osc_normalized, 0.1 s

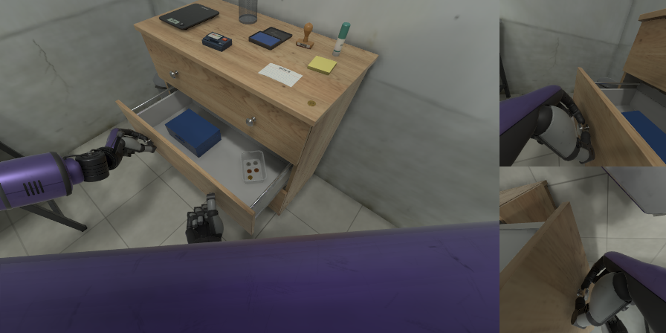R 550 133 482, 95 4 29, 28 25 -93, 10, tips 30 57 195, 31 109 197, 11 79 109, -18 75 98, -39 73 89. L 864 448 469, 50 -50 -71, -71 -71 -1, 12, tips 30 -55 195, 31 -107 199, 11 -79 110, -18 -75 98, -39 -73 89. Camera 187 -5 1227, 55 -4 -84, -7 -100 0

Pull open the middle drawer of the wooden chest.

[-0.053, 0.051, 0.006, 0.000, 0.000, 0.000, 1.00, 0.000, 0.000, 0.000, 0.000, 0.000, 0.000, 0.000, 0.000, 0.000, 0.000, 0.000, 0.000, 0.000, 0.000, 0.000, -0.052, 0.057, 0.006, 0.000, 0.000, 0.000, 1.00, 0.000, 0.000, 0.000, 0.000, 0.000, 0.000, 0.000, 0.000, 0.000, 0.000, 0.000, 0.000, 0.000, 0.000, 0.000]
